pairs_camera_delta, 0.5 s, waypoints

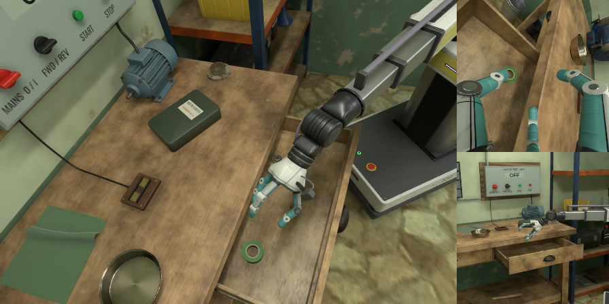R 90 148 733, -50 82 26, -85 -53 4, 89, tips 0 -53 147, 45 26 146, -45 26 146. Camera 882, -15 -57 -81

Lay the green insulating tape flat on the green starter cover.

position x=+19 y=+71 z=+101 rotation rx=-0.5 ry=-0.5 rz=+0.4 grip=-1 thumb thumb_x=+0 thumb_y=+0 thumb_z=+0 index index_x=+0 index_y=+1 index_z=+1 middle middle_x=+0 middle_y=+1 middle_z=+1
